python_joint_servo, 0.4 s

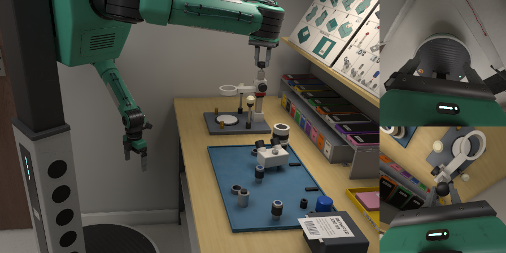R joints 78 33 -83 72 80 -87 -159, 716 -238 1074, 1 -1 -100, -31 95 -1, 32. L joints 38 18 -115 88 32 -60 99, 269 46 652, 0 0 -100, 0 -100 0, 110. Torso joints 811. Base. Camera -518 -1132 1494, 62 66 -43, 73 -68 2
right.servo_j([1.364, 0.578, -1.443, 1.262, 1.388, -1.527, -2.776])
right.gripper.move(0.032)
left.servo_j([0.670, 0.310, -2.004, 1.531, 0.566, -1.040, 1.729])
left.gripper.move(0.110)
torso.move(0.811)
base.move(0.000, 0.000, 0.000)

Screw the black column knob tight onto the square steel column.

right.servo_j([1.349, 0.575, -1.444, 1.253, 1.379, -1.508, -2.780])
right.gripper.move(0.001)
